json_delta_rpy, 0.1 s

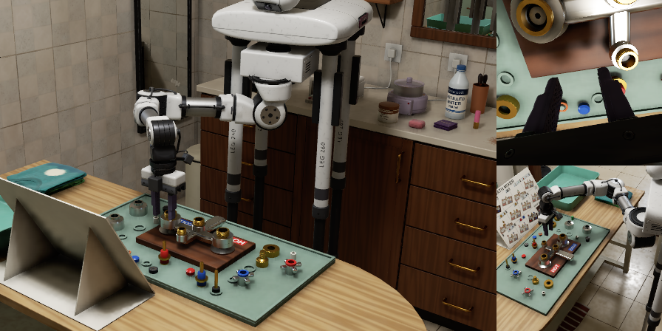R 721 -123 118, 0 1 -100, 19 98 1, 40. Base. Camera 2271 661 935, -88 -31 -36, -35 94 3

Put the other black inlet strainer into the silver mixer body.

{"arm": {"position": {"x": 20.8, "y": 4.7, "z": -2.0}, "rotation": {"roll": 0.2, "pitch": -0.1, "yaw": -1.9}}}
